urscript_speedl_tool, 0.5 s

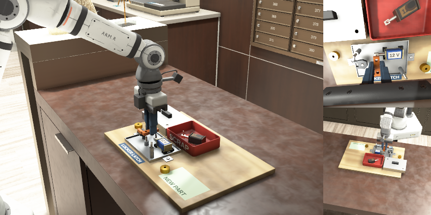R -40 492 958, 0 100 0, 52 0 -85, 13. Camera 560, -1 40 91, 100 2 0

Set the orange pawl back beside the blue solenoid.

speedl(in_tool([0.002, 0.000, 0.007, 0.00, 0.00, 0.00]), a=5)
rq_move(255)
